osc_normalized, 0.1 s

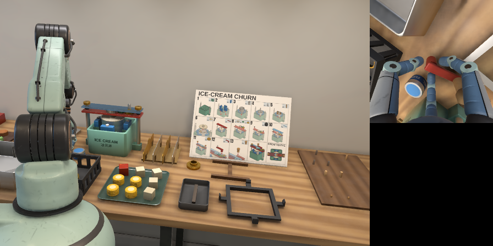R 459 141 32, -32 4 -95, 94 -11 -32, 34, tips 0 -26 147, 22 13 146, -21 12 147. Base. Camera -745 -293 679, 92 -6 -39, -4 -100 5

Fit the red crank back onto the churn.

[0.000, 0.000, 0.000, 0.000, 0.000, 0.000, 0.66, 0.000, 0.000, 0.000, 0.013, 0.000, 0.000, -0.006, 0.006, 0.000, 0.000, 0.000, 0.000]
